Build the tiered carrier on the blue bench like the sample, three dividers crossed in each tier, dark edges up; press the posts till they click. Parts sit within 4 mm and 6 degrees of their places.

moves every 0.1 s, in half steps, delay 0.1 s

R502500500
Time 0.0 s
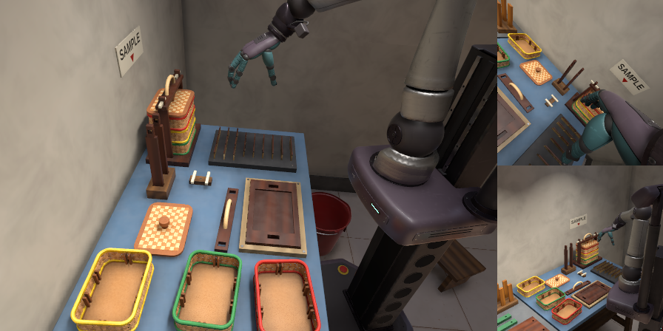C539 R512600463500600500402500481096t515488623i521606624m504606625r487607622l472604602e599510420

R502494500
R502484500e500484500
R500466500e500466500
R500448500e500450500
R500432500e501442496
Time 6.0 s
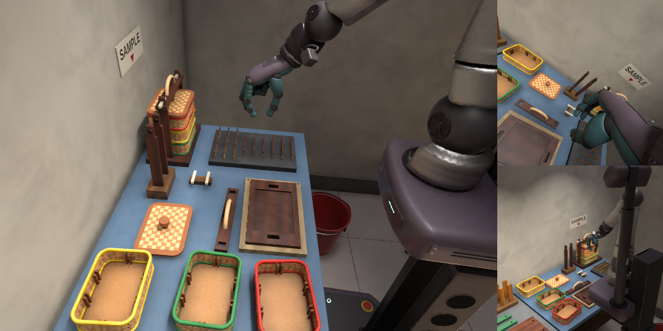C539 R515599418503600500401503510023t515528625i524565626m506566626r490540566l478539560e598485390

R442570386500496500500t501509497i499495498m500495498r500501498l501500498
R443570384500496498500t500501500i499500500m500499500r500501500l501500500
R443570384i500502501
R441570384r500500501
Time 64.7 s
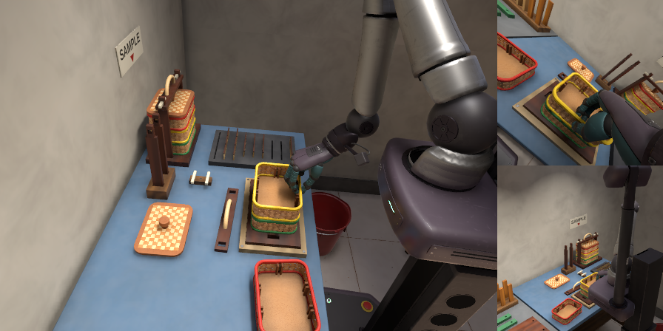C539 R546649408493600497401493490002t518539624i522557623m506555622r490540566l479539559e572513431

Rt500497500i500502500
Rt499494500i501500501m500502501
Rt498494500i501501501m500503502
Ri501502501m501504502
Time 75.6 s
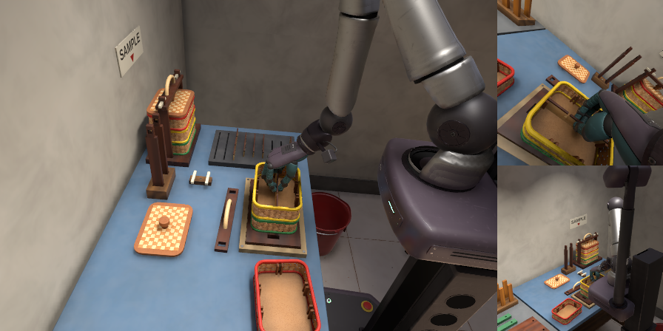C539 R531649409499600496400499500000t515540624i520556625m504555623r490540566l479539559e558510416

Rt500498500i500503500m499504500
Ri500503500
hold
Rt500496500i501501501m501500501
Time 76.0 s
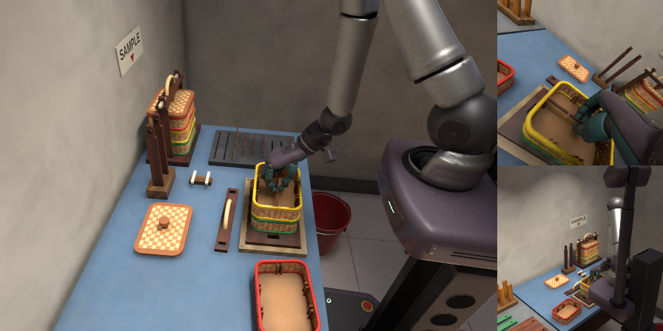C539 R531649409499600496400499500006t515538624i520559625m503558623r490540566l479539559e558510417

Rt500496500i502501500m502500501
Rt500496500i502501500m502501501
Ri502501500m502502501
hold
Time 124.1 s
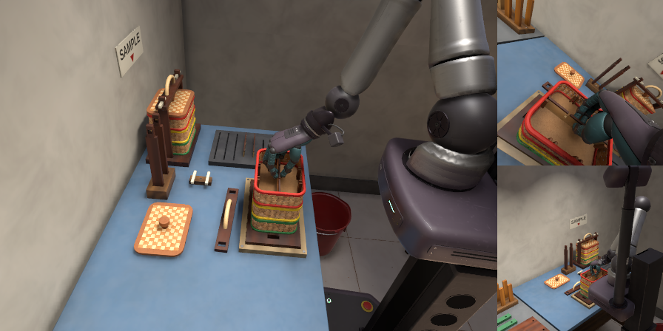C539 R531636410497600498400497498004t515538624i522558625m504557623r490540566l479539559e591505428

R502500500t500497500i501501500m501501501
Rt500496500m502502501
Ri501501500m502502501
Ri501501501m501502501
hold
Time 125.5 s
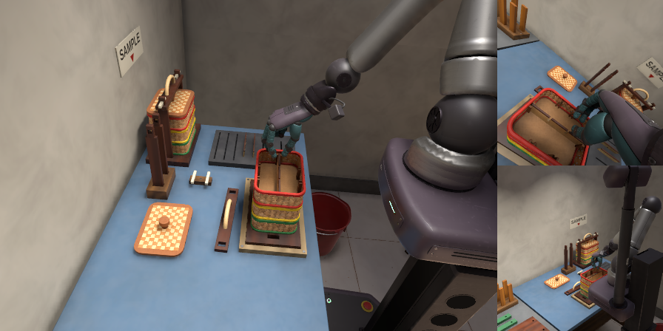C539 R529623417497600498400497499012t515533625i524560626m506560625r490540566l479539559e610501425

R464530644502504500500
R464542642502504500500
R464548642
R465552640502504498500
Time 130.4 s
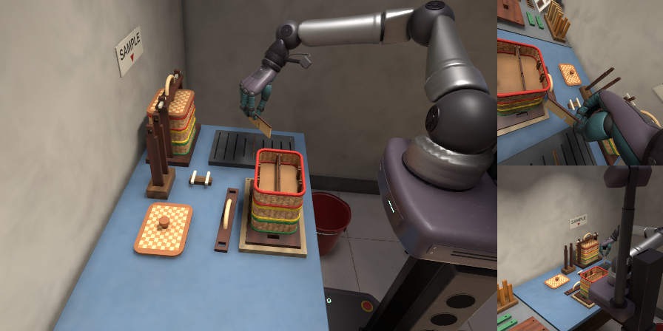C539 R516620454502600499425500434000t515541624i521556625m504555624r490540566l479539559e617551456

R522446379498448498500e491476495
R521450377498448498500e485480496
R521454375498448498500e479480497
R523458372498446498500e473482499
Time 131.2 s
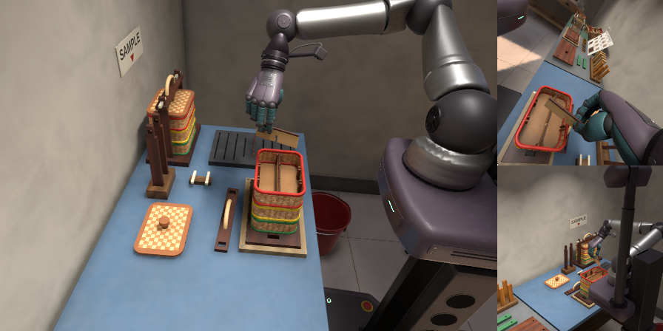C539 R522608417504600499470501405000t515541624i521556625m504555624r490540566l479539559e612545455

R518554414498454498500
R513572443500460498500
R507568468500474498500
R504554485
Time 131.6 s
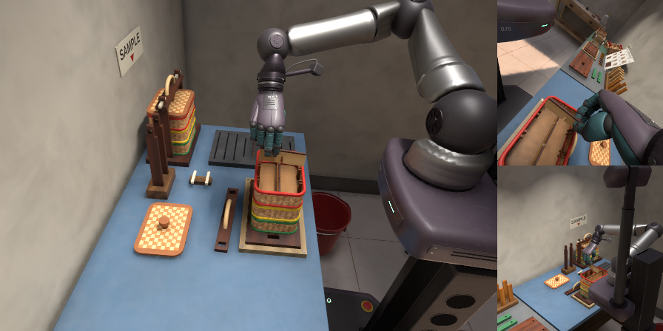C539 R524616404505600500494500400000t515541624i521556625m504555624r490540566l479539559e603548457

R503532493
hold
hold
hold
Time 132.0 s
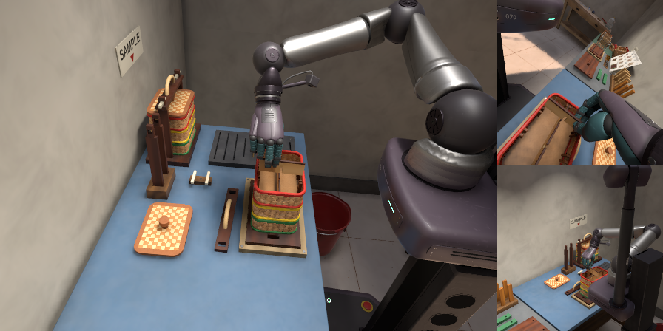C539 R524622403505600500498501400000t515541624i521556625m504555624r490540566l479539559e600551457

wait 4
R502504498496494503500
R502508498493490505500
R502512498493490505500
R502516500
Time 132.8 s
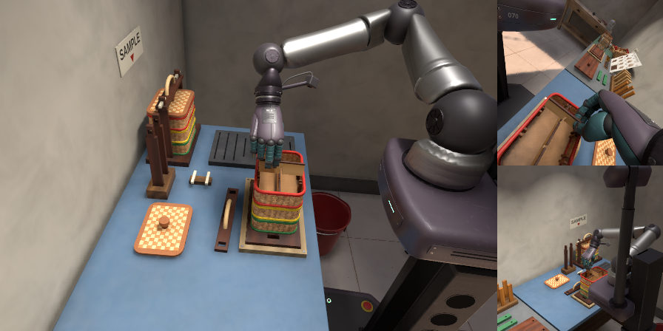C539 R524623403504600498501498400000t515541624i521556625m504555624r490540566l479539559e600554458

R502528500
R502542500500498500500
R502554498e489532504
R502558498e489536504
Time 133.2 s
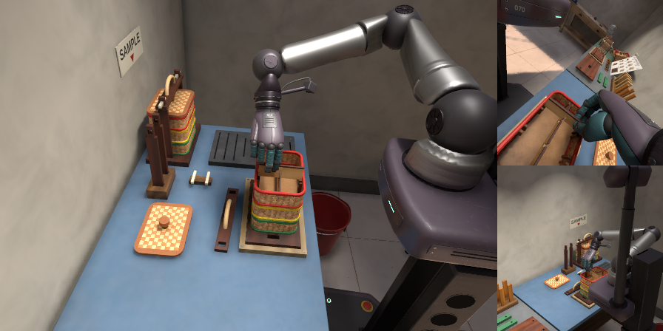C539 R524627403503600497503497400000t515541624i521556625m504555624r490540566l479539559e599557458

R502552498
R502542498
R502526498
hold
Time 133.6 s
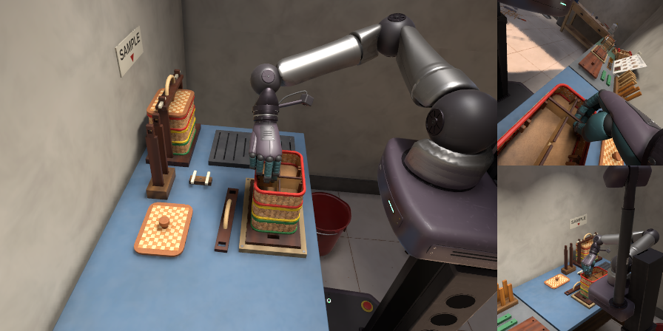C539 R524635403503600497503497400000t515541624i521556625m504555624r490540566l479539559e598561459

hold
hold
Rt500502500i500496499m500497499
Rt500501500i500499500m500499500
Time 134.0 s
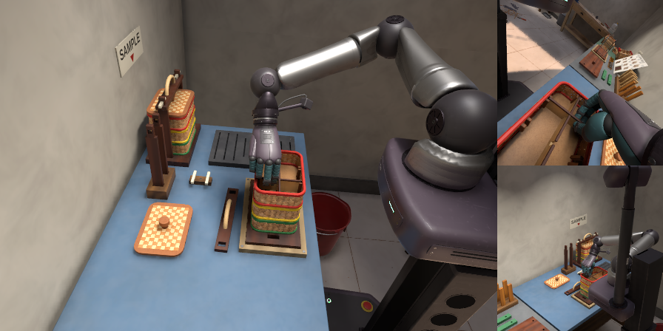C539 R524636403503600497503497400000t515541624i521556625m504555624r490540566l479539559e598562459

Rt500499500i500501500m500501500
Rt500498499i500504500m500504500
hold
hold
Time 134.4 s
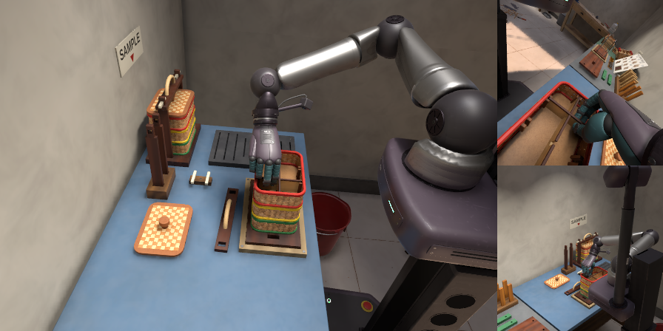C539 R524637403503600497503497400004t515538624i521558625m504557624r490540566l479539559e598562459

Rt500496500i501500500m501501500
Ri502500500m502501501
Rm502502501
Rt500498500i501501500
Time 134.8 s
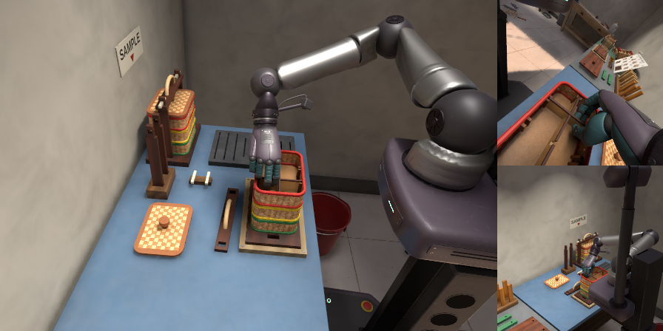C539 R524637403503600497503497400010t515534624i523559625m506560625r490540566l479539559e598562459

Rt500499501i501501501
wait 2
R502474500
R502448502500502500500
R502422510502514500500
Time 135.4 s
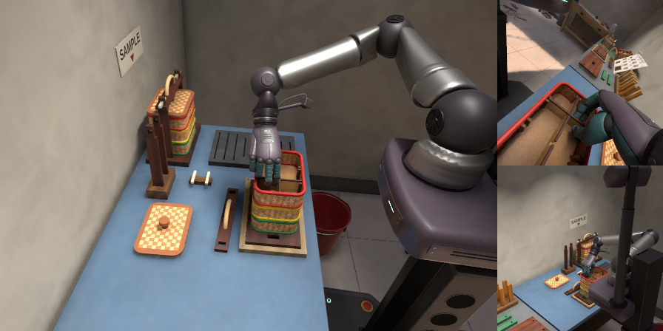C539 R524634404503600497503497400012t515533625i524560626m506560625r490540566l479539559e599560459

R500414524502526500500e546454494
R499426553502538500500
R497444580500546502500
R495470600500550502500
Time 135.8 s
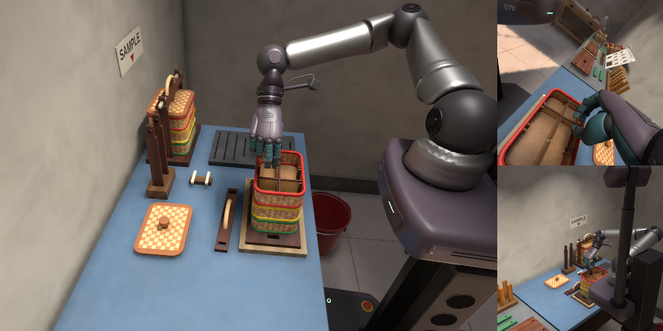C539 R524622410503600498486498401012t515533625i524560626m506560625r490540566l479539559e607553458

R494490609500550502500
R493506613502550500500e554502495
R493514613502550500500
R493522613502552500500
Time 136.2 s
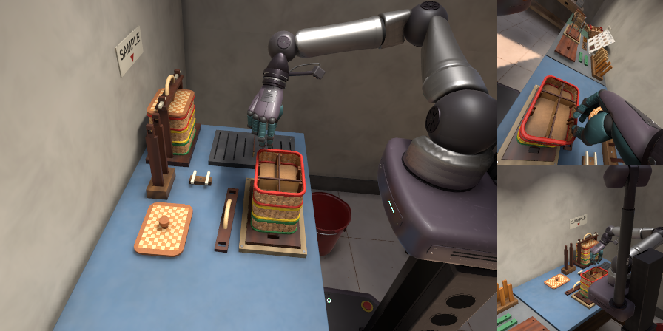C539 R523621428502600497459498409012t515533625i524560626m506560625r490540566l479539559e616553457

R493526611502552502500
R495528611502552502500
R495530611502552502500e524514498
R494532609502552500500e520514499
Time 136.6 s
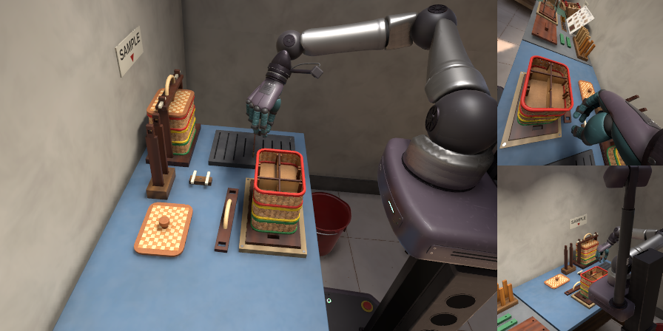C539 R521625443501600497438498422012t515533625i524560626m506560625r490540566l479539559e619554456

R494536609502550500500e511520502
R494538607502550500500e508514501
R494542605504550499500e504516501
R494546605504552499500
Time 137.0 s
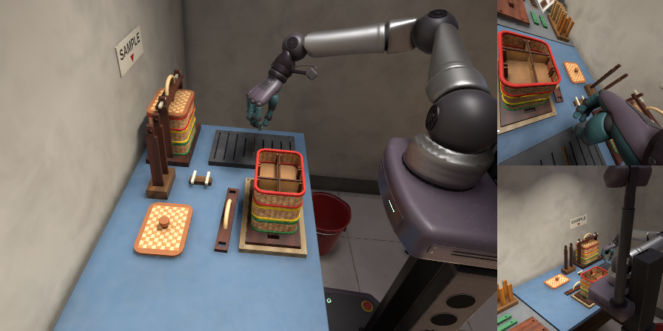C539 R520632463500600498417499444012t515533625i524560626m506560625r490540566l479539559e622557456

R493548603504552499500
R493556599502552502500
R494562592502550502500
R494572584502550500500
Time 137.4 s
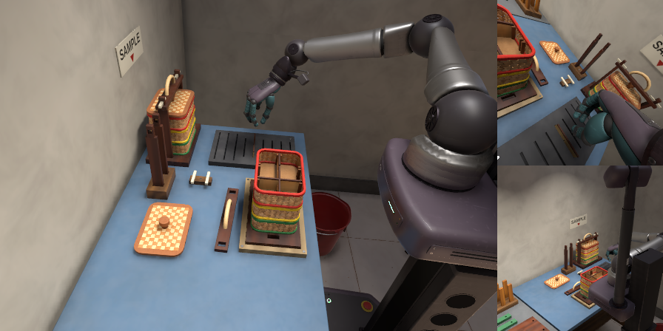C539 R519640479500600498405499470012t515533625i524560626m506560625r490540566l479539559e620560457

R495580576504550499500
R496590560504550499500e479526506
R497594543504548499500e477528506
R500588524502536500500
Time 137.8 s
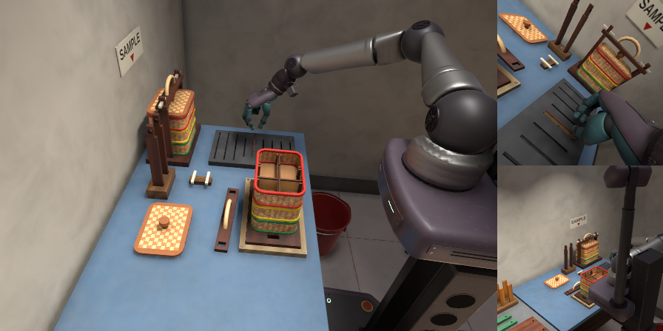C539 R518652489500600499400500493012t515533625i524560626m506560625r490540566l479539559e617563458

R500578510
R500560502
R500544498
R501526496
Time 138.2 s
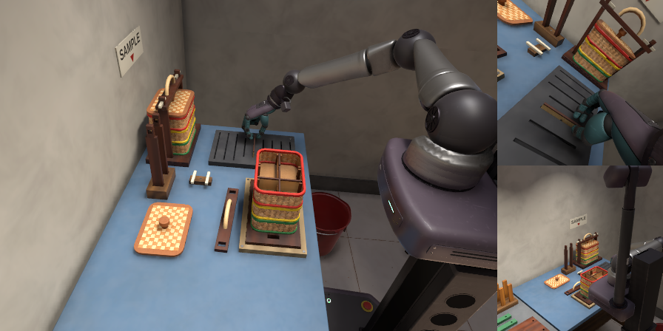C539 R518664492500600499400500506012t515533625i524560626m506560625r490540566l479539559e615569459

hold
hold
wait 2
Rt501507499i498496499m499496499
hold
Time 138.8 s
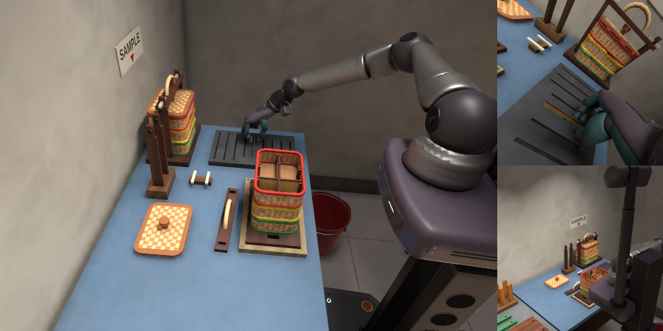C539 R518667491500600500400500506012t515534625i523560626m506560625r490540566l479539559e614571459

Rt501507499i498496499m499496499
Rt500505499i499496499m499496499
Rt500507499i499496499
Rt500509497i500495498m499496498
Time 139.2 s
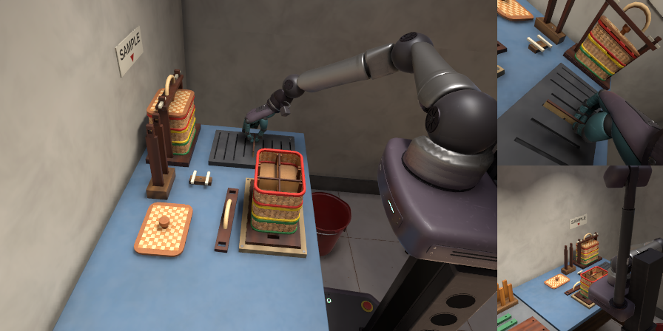C539 R518667491500600500400500506002t516540624i521556625m505556624r490540566l479539559e614571459

Rt501510497i500495498m500495498
hold
Rt500511496m500495497
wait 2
R500478500
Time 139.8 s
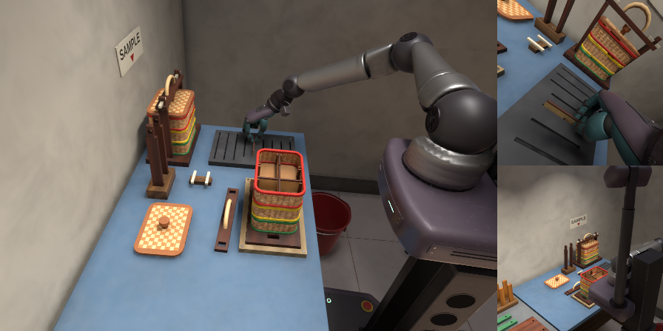C539 R518667491500600500400500506000t515541624i521555625m503555624r490540566l479539559e614571459

R500456498
R501428496500492500500
R502412489500482500500
R504404477500470500500
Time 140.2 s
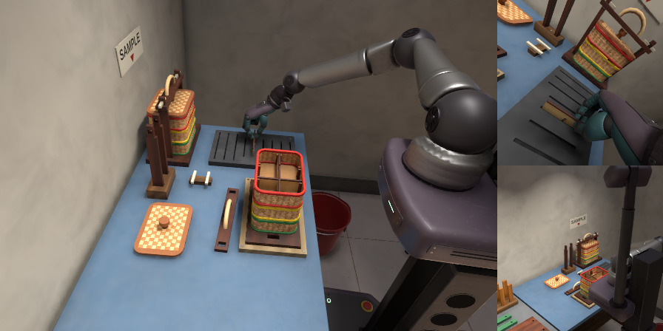C539 R518662491500600500400500505000t515541624i521556625m503555623r490540566l479539559e615567459

R505404461498460500500
R507408444498452500500e525478494
R507414432498450500500e523482494
R509420423498448500500
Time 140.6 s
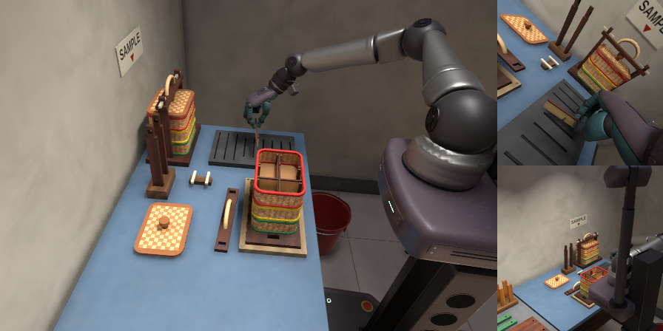C539 R519647486500600500401500486000t515541624i521556625m503555623r490540566l479539559e618561458

R510428415498448498500
R509432411498448498500
R511436409498448498500
R510440405498450500500
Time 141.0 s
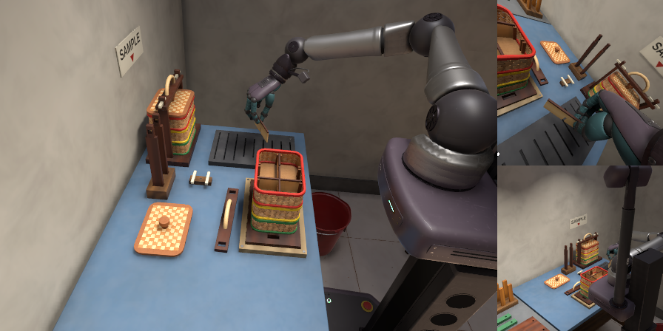C539 R520635474501600499409501459000t515541624i521556625m503555623r490540566l479539559e621558457

R512442403498450498500e503480495
R512444403498450498500
R510446403498448498500
R510448403498448498500
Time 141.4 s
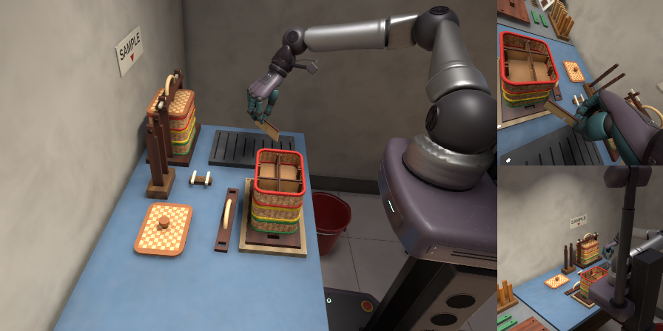C539 R521626459502600499423500436000t515541624i521556625m503555623r490540566l479539559e621554456

R509448401498448498500
R511450399498448498500e478480500
R511452397500448498500e474482500
R511458397500448498500e472490503
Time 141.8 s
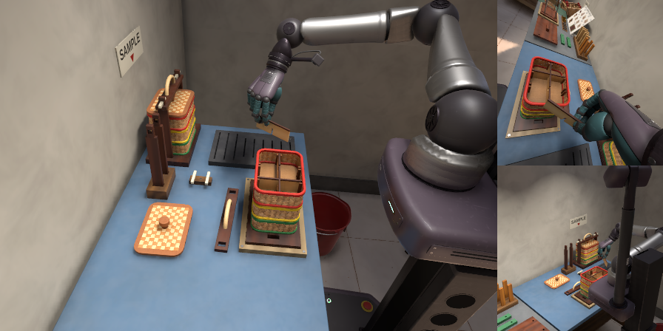C539 R523618444503600499445500417000t515541624i521556625m503555623r490540566l479539559e619550456

R512466394500450498500e466488502
R512480394498450498500e460492503
R511498399498452498500e456502506
R508526419498454498500
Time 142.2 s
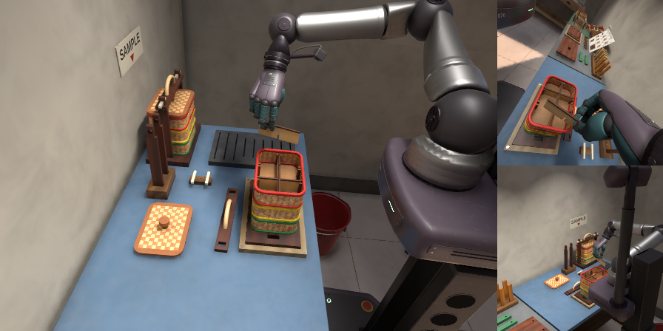C539 R524612426504600500473501404000t515541624i521556625m503555623r490540566l479539559e612548456

R507550444500460498500
R505556469
R503548483500486500500
R503530493
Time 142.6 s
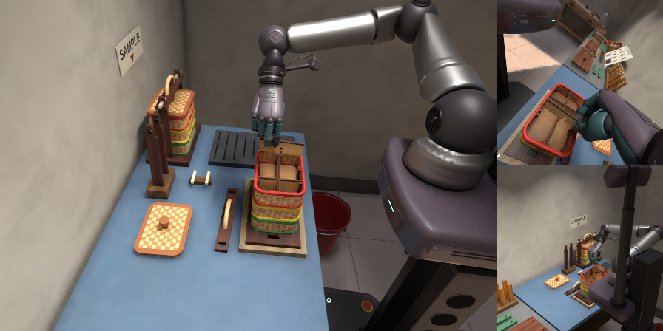C539 R525618418505600500492501400000t515541624i521556625m503555623r490540566l479539559e607551457

hold
hold
hold
hold
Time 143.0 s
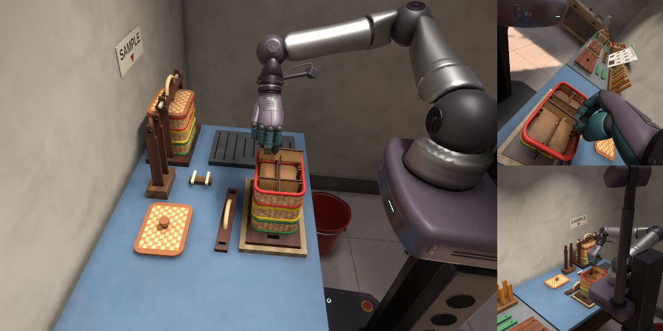C539 R525622417504600500494500400000t515541624i521556625m503555623r490540566l479539559e606553458

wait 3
R502506498501496504500
R504516497499494508500
R504532497
R504544497
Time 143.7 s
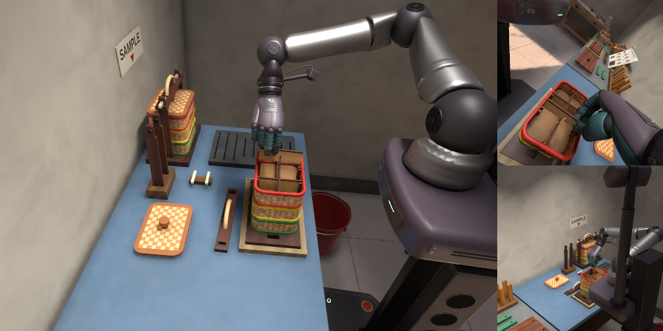C539 R525624417502600500496500400000t515541624i521556625m503555623r490540566l479539559e606555458

R502554498500498502500e495534505
R499558496e493536505
R502552498
R502542498
